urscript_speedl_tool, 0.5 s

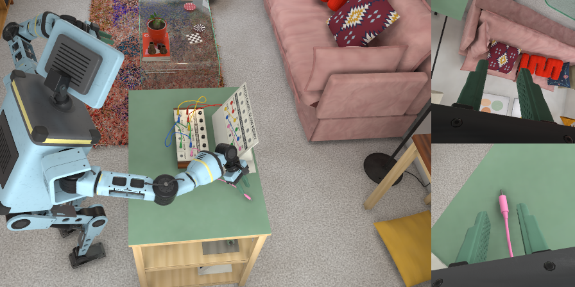R 256 1537 890, 47 82 -33, -57 0 -82, 32. L -388 1283 1511, 74 58 33, -41 0 91, 34. Base. Camera 2350, 7 81 59, 100 -8 0

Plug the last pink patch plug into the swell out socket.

speedl(in_tool([-0.011, -0.004, 0.074, 0.02, -0.01, -0.01]), a=5) # right
rq_move(199) # right
speedl(in_tool([0.000, 0.000, 0.000, 0.00, 0.00, 0.00]), a=5) # left
rq_move(175) # left
set_base([0.000, 0.000, 0.000])
